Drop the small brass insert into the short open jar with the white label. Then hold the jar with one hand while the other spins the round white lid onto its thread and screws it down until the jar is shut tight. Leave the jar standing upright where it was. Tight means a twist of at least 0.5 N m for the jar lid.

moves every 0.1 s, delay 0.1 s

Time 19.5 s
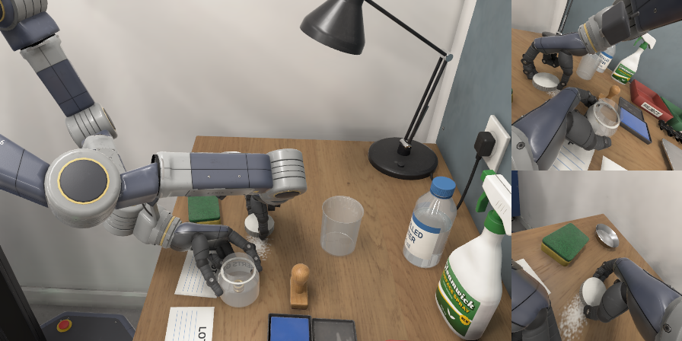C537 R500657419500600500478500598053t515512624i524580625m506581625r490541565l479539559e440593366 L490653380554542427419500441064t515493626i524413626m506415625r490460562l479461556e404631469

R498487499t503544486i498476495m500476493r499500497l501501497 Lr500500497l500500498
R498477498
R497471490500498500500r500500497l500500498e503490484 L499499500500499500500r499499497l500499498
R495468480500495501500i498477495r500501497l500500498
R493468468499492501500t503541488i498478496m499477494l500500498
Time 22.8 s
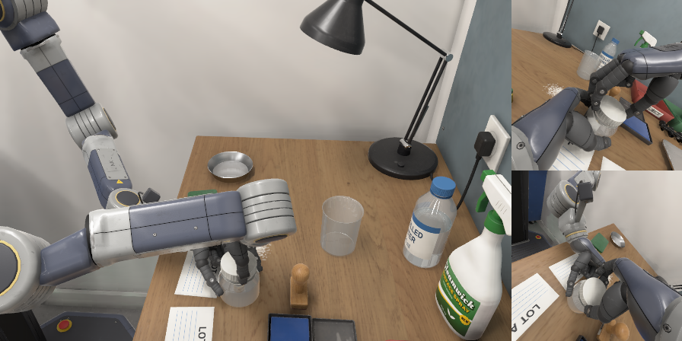C537 R491642378500600499482501598052t514512624i524579625m506580625r490543556l478541551e428595333 L490653380554542427420500440064t515493625i524413626m507415625r490458556l478459551e404631469

R499500500500547500500
R499500501500547500500
R499500502500547500500e470521494
R499500501500547500500
R499500501500547500500
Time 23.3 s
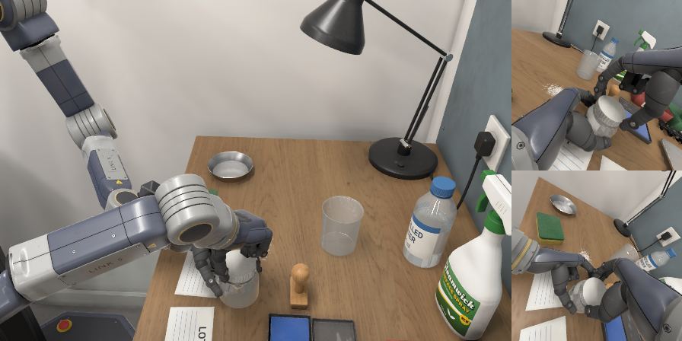C537 R491642378500600500565501576052t514512624i524579625m506580625r490543556l478541551e410608325 L490653379554542427420500440064t515493625i524413626m507415625r490458556l478459551e405631469

R499500501500547500500
R498500501500548500500
R498500501499544500500t505538490
R499500501499536500500e510505516 Lt504459492m499523494r500499500
R499500501499523501500t502520497i499490499m500489498
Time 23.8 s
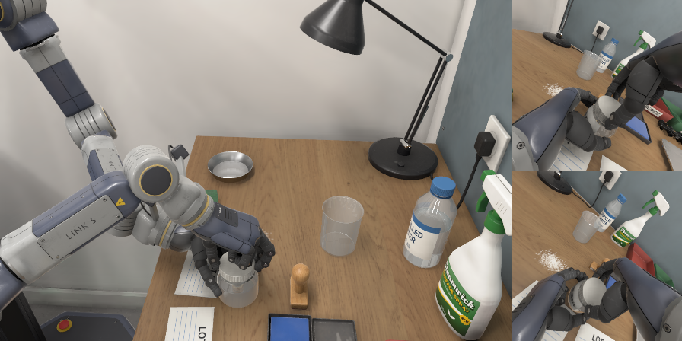C537 R491642378501600501600499500052t514512624i524579625m506580625r490543556l478541551e405617332 L490653379554542427420500440064t515494625i524414626m507416625r490458556l478459551e404631469

R498501500499510501500t499500500i500499500m500500501
R498501500499501501500t499499500i500501500m500501500
R498500500499496501500t500497500i500502500m500502500
R498500500500489501500t500497500i500503500m500503500
R498500501500480501500t500492500i499507500m500507500r500499502l500499501
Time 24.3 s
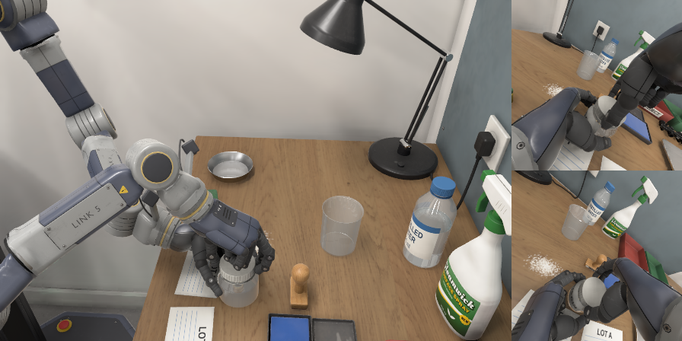C537 R491642378501600500600499491058t514509624i525582626m507583626r490543556l478541551e407618335 L490653379554542428420500440064t516494625i524414626m506416625r490457556l478459551e404631469

R498500501500470501500t500494500i499508500m500508500r501497503l501497503
R499500500500461500500t501498500m500504500r500498506l501498505
R499499500500456500500i500501500m500499500r500499504l501499503e503482480
R499499500500455500500t501502500i500498500r500500503l500500502
R500499500501455500500m500498499r500500502l500501503
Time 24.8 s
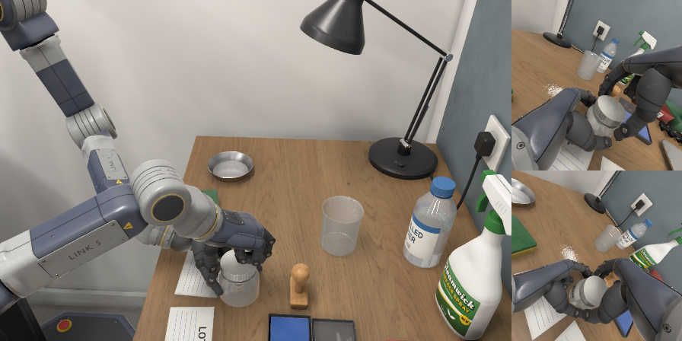C537 R491642378499600499584501555070t515505624i524590626m507589626r490540561l479539555e405613327 L490653379554542428420500440064t517493625i524413626m506416625r490457556l478459551e405631469

R500499501501454500500r500500502
R500498502501454500500r500500502l500500503
R499498502500454500500r500500502
R499498501500454500500r500500502
R499499501500454500500r500500502l501500501
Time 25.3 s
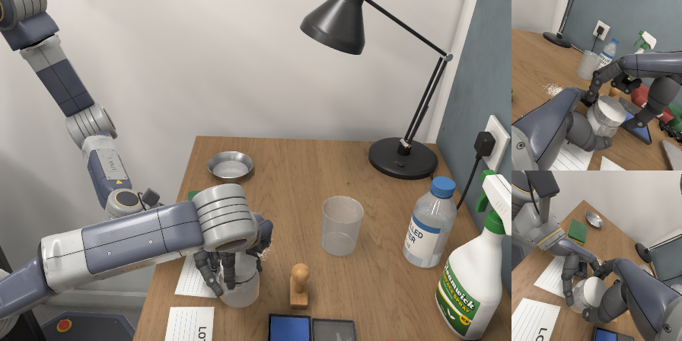C537 R491642378500600499511501599067t515505624i524588626m507588625r490540564l478539559e418602326 L490653379554542428420500440064t517493625i524413626m506416625r490457556l478459551e405631469

R499499501500458500500
R499499501501466500500
R499499501500477500500t500508500i500492500m500492500e519482518
R498499501499489500500t500512500i500489500m500488500
R498499501500503500500t500512500i500489500m500488500
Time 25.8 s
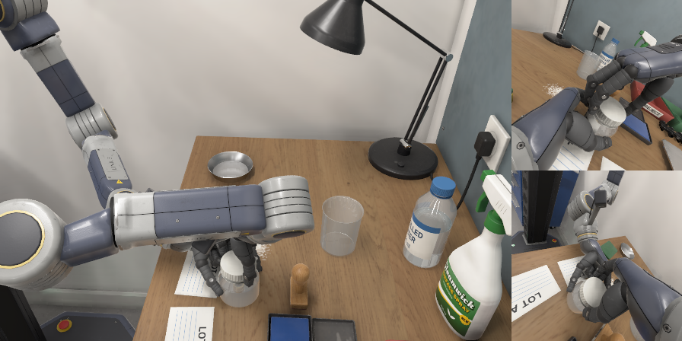C537 R491642378500600500451500587059t515509624i524584626m507584625r490540566l479539560e434590338 L490653380554542428420500440064t517493625i524413626m506416625r490457556l478459551e404631469

R499500500500518499500t500507500i500499500m500498500 Lt501459492
R499500500499531499500t502525497i499493499m499491498r500500498l500500498
R499500500500540500500t504540490i498484497m499483495r500500497
R498500500500545500500t505543487i498480496m499479493l501500497e465524476
R499500501500547500500t505544485i498477495m499475492r500500497
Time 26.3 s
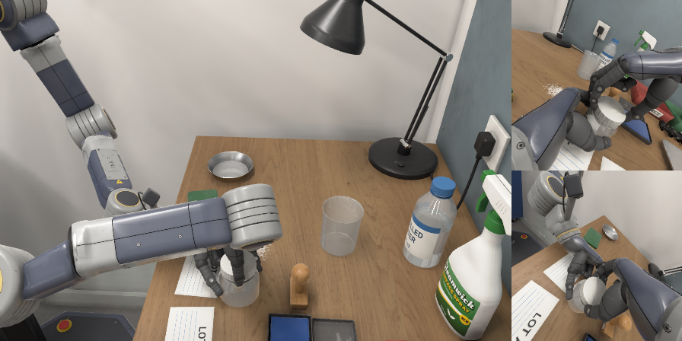C537 R491642378500600500499500600053t515513625i524581626m506582625r490540564l479539558e425597330 L490653379554542427420500440064t516493625i524413626m506415625r490457556l478459551e404631469

R499500502500548500500r500500497l501501497
R499499502500548500500m499475493
R499499501500547500500m500476493r500500497l500500498
R499500501500547500500t504540488i497480496m500478494l500500498
R499500501500547500500t503536491i497482497m500480495r500501497l500500498
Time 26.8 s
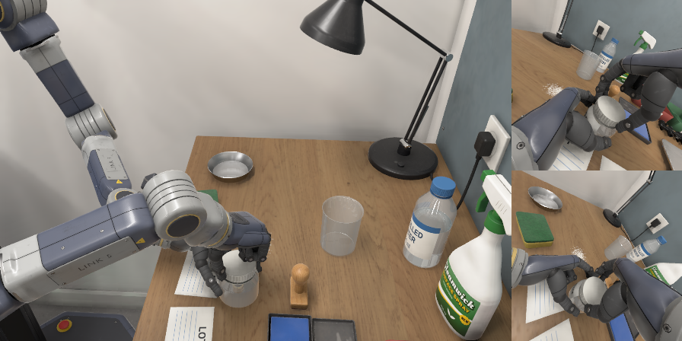C537 R491642378500600500578500563052t515513624i525580625m506582625r490540560l479540554e407609324 L490653379554542427420500440064t516493625i524413626m506415625r490457556l478459551e404631469

R498499501499547500500t503533492i498483497m500481496l500501498e499513516
R498499501499543500500t503532493i498484498m500482496r500501498l500501498
R499500501499536500500r500501499
R499500501499524501500t503534492m499481496r499501499l500501499
R498500501500511501500t504536491i498482497m499480495l500501499
